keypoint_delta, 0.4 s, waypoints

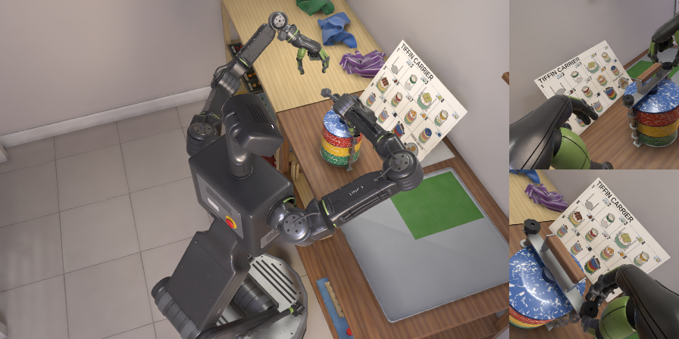R 307 1242 1104, -1 100 0, 76 1 65, 20, tips 15 29 124, 24 64 126, 6 64 125, -11 43 56, -22 42 51. L 174 1210 1379, 14 93 -34, -98 17 7, 65, tips 15 -8 124, 24 -88 126, 6 -89 125, -10 -40 67, -21 -39 60. Base. Camera 2286, -3 80 60, 100 4 0

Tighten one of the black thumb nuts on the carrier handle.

R500500500512499509489499490t501512497i499493498m500495498r500500500l501499501 L552476424503505556454521528t500489500i500513500m500513500r500500500l500500500 B500500500
